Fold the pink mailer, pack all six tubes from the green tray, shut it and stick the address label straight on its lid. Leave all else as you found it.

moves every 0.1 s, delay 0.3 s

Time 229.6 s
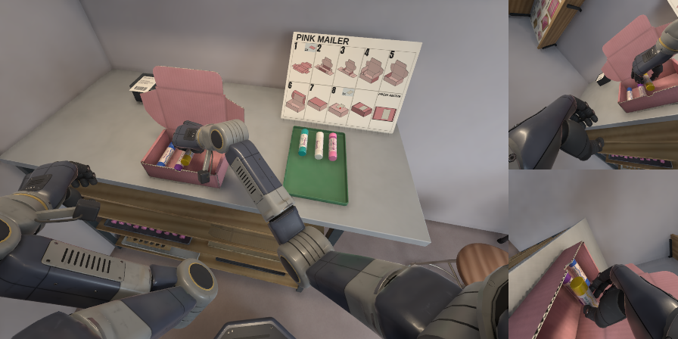C551 R452628372487585551405475518020t515529624i521564625m504563625r488559622l472560610e528619287 L415601315490593536525538411029t515475624i521431625m504432625r488431622l473429609e470624272 E494550

R493506500501500504500
R489502501501500505500
R492500501501500503500
hold
hold
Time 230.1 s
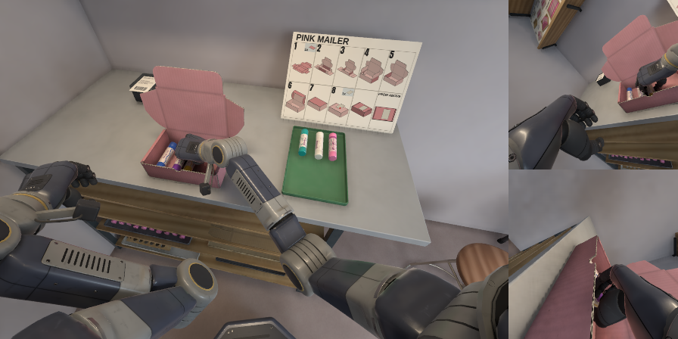C551 R450638372485584552406472518020t515529624i521564626m504563625r488559622l472560610e529621285 L415601315490593536525538411029t515475624i521431625m504432625r488431622l473429609e469624272 E494550

hold
hold
hold
hold
hold
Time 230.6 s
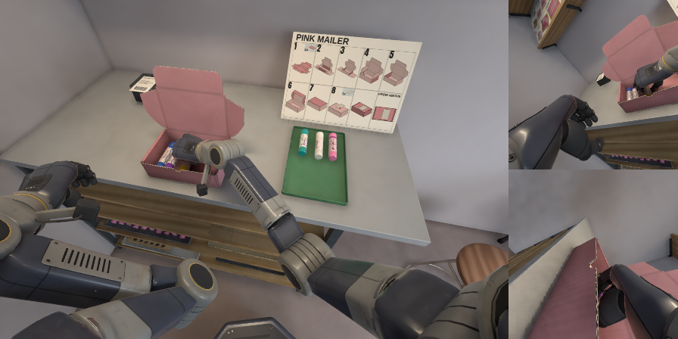C551 R448638373483583553406469518020t515529624i521564626m504563625r488559622l472560610e529621285 L415601315490593536525538411029t515475624i521431625m504432625r488431622l473429609e469624272 E494550

hold
hold
hold
hold
Rt502510497i499492497m500498499
